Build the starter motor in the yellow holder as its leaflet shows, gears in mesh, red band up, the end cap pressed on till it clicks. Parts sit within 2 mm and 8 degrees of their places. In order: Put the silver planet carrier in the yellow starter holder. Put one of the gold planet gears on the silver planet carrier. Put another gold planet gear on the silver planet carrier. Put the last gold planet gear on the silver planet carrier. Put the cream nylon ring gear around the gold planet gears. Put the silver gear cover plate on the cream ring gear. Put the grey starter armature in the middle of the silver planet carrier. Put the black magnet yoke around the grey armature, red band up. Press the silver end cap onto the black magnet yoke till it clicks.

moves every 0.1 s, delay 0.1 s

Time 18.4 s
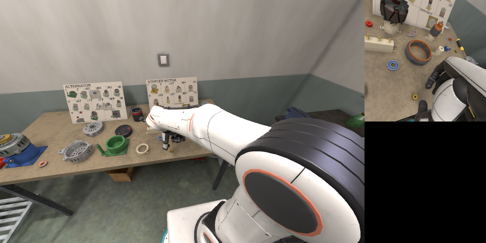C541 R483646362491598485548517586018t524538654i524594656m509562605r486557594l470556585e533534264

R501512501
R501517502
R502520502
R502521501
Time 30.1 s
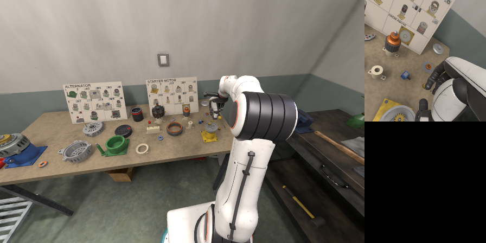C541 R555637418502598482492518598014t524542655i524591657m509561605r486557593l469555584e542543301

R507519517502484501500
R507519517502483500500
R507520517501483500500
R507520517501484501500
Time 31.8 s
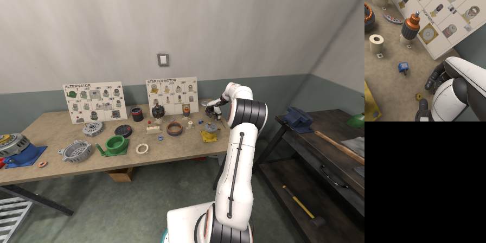C541 R561656435510599487443517580014t524542655i524591657m509561605r486557594l470555584e551561324

hold
hold
R500503499t500497499i499503499
R499507499
R499512498499499500500t500498500
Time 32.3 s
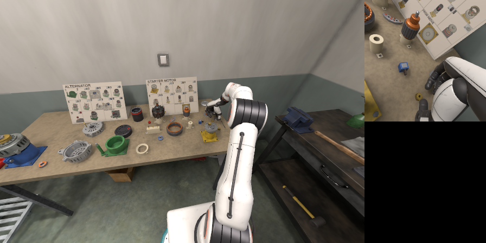C541 R561657435510599487443517580017t524540654i524594656m509562605r486557594l470555584e551561324

R499515498i500501500
R500514499
R500509499
R500503499
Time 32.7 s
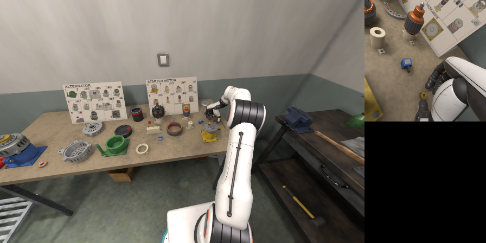C541 R561663435510598486442517580018t524539655i524594656m509562605r486557594l470555584e552563326

hold
hold
Rt500505500i500496501
hold
Ri500496501
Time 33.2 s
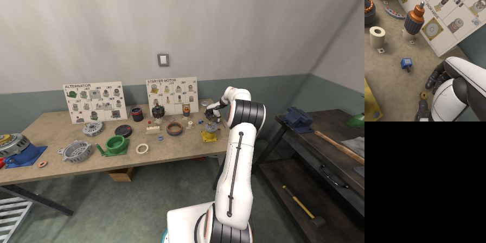C541 R561663435510599486442517580013t524543655i524591656m509562605r486557594l470555584e552563326

Rt500502500i500495500
Ri500495500
Rt500502500i500495500
Rt500499500i500495500
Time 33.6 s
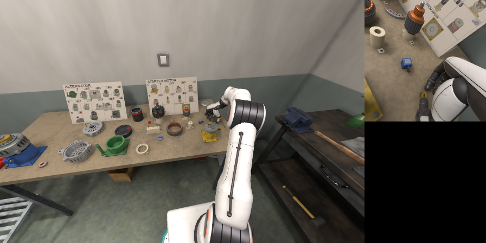C541 R561663435510599486442517580008t524545655i525586656m509561605r486557594l470555584e552563326

Rt500498500i500495500
Ri500495500
Ri500495500
Rt500502500i500499500
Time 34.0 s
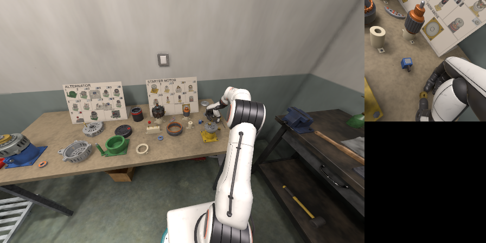C541 R561663435510598486442517580007t524543655i526581657m509561605r486557594l470555584e552563326

Rt501506499i501498499m500500499r500500499l500500499
Rt501507498m500500496r500500496l500501497
Ri501496498m500500495l501500496
Ri500496498m500500495r500500496l501501496
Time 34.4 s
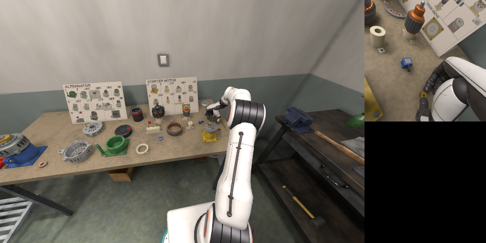C541 R561663435510598486442517580005t524545654i526581657m509562602r486557590l470556582e552563326

Rm500500496r499501497l500501497
Rt501505499i501495498m500501496r499501497l500501497
R500497499t501506498m500501496r500501497l500501497
R500491499i501494497m500501496r500501497l500501497
